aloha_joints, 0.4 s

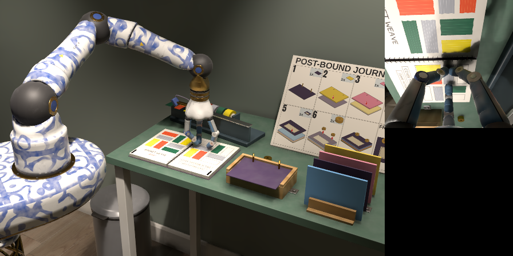R joints -46 68 -67 95 69 69 -37, 554 45 32, -2 3 -100, 100 -5 -2, 20, tips 0 -8 146, 7 5 147, -33 19 146. Torso joints 506. Base. Camera -172 -1184 762, 45 78 -43, 86 -50 -1
[-0.807, 1.194, -1.174, 1.658, 1.206, 1.202, -0.654, 0.14, 0.000, -0.008, 0.146, 0.007, 0.005, 0.147, -0.033, 0.019, 0.146, 0.506, 0.000, 0.000, 0.000]

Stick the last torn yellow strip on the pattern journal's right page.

[-0.766, 1.137, -1.183, 1.654, 1.288, 1.353, -0.336, 0.32, 0.000, -0.024, 0.146, 0.021, 0.013, 0.147, -0.038, 0.022, 0.146, 0.507, 0.000, 0.000, 0.000]
